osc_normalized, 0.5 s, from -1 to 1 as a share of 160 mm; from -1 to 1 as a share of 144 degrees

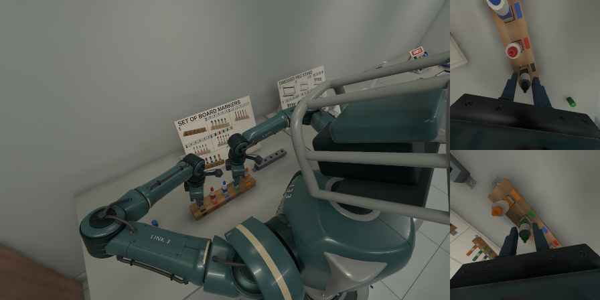R 406 2 102, 0 0 -100, -90 44 -1, 30. L 403 183 102, 0 0 -100, -88 48 0, 30. Base. Camera -17 331 811, 59 -38 -71, -54 -84 0

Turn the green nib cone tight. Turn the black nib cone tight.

[0.000, 0.000, 0.000, 0.000, -0.001, 0.405, 0.45, 0.000, -0.002, 0.000, 0.000, -0.001, 0.441, 0.45, 0.000, 0.000, 0.000]
